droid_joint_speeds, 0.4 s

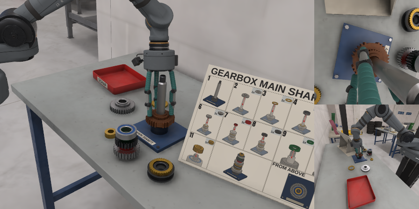R joints 15 13 46 90 -38 55 6, 538 -308 78, -15 -25 -96, -50 -81 29, 67. Torso joints 816. Camera -102 -951 614, 61 62 -49, 73 -68 5

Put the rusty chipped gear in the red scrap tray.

[0.08, -0.11, -0.40, -0.30, -0.08, 0.80, -0.54, 0.55, 0.000]
